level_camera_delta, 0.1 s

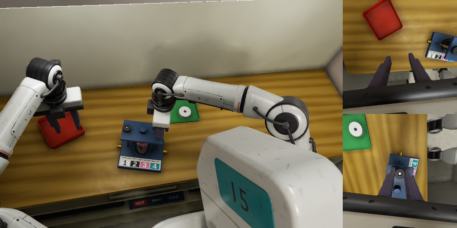R 48 817 438, 1 100 0, -8 0 -100, 25. L -239 775 413, 0 100 0, 97 0 26, 48. Camera 990, 9 85 53, 99 -11 0

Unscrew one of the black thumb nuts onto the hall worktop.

R500500500500446500475 L500500500
